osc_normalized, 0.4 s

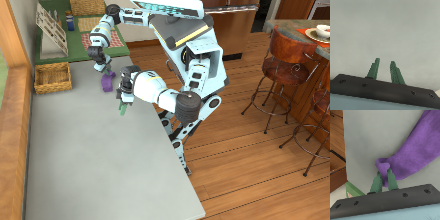R 435 -256 831, -35 -26 -90, 71 56 -44, 15. L 453 266 940, 26 -1 -97, 3 100 0, 30. Base. Camera 596 1180 1741, -28 -70 -65, -94 33 5

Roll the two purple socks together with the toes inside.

[0.023, 0.031, 0.013, -0.146, 0.170, 0.128, 0.74, 0.000, 0.000, 0.000, 0.000, 0.000, 0.000, 0.45, 0.000, 0.000, 0.000]
